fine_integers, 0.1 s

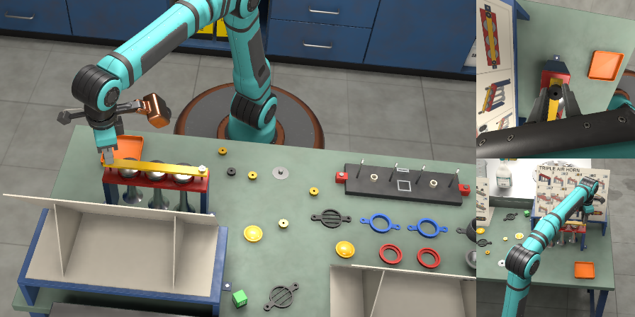R 648 -401 222, 0 0 -100, -96 -28 0, 24. Camera 1609 -147 1374, -64 4 -77, 0 100 5
64804,-40067,22156,25121,-18848,-9,2378

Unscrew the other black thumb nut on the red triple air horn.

64807,-40079,22200,28195,-13840,-35,1470
